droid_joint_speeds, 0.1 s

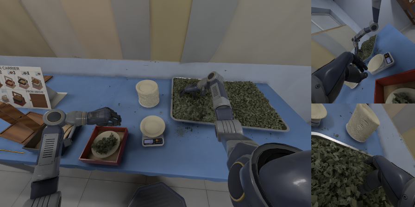R joints 36 58 -25 43 53 -80 -69, 630 -371 815, 5 -5 -100, 68 73 0, 95, tips 15 -9 124, 21 102 125, 4 102 125, -13 102 121, -27 98 105. L joints 51 35 -49 92 93 -89 -73, 454 112 901, 15 -49 -86, 1 87 -50, 4, tips 15 -37 125, 23 -56 126, 6 -56 125, -10 -40 66, -22 -39 60. Torso joints 522. Base. Head -12 47. Camera 112 -17 1383, 67 -14 -73, -21 -98 0

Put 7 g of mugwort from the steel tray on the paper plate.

[-0.01, -0.01, 0.01, -0.05, 0.00, 0.04, -0.05, 0.01, 0.000, 0.000, 0.000, 0.000, 0.000, 0.000, 0.000, 0.000, 0.000, 0.000, 0.000, 0.000, 0.000, 0.000, 0.000, 0.00, 0.00, 0.00, 0.00, 0.00, 0.00, 0.00, 0.96, 0.000, 0.000, 0.000, 0.000, 0.000, 0.000, 0.000, 0.000, 0.000, 0.000, 0.000, 0.000, 0.000, 0.000, 0.000, 0.000, 0.000, 0.000, 0.00, 0.00, 0.00]
